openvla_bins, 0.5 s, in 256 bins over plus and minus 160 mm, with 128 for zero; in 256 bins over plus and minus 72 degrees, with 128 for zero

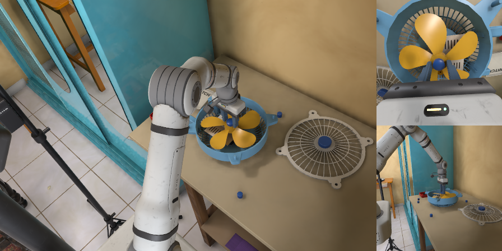R 150 -17 1259, 16 60 78, -71 -49 51, 37. Camera 1095, -16 -61 -78

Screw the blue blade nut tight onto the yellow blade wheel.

128 128 128 128 128 128 1
